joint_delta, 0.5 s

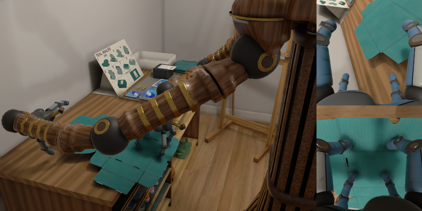R joints 45 52 -110 123 36 -94 36, 497 -46 17, 21 1 -98, 69 71 15, 120, tips 0 -70 179, 69 0 179, 0 70 179, -70 0 179. L joints 35 60 -70 51 111 -73 -1, 858 149 140, 7 -83 -55, -100 -2 -10, 195, tips 0 110 179, 110 0 179, 0 -110 179, -110 0 179. Torso joints 347. Base. Camera 41 1087 803, 32 -84 -43, -94 -35 0

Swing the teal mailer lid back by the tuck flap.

R497500500496501499499501t500500500i500500500m500500500r500500500 L447480513460524576563500r500500500 B500500500
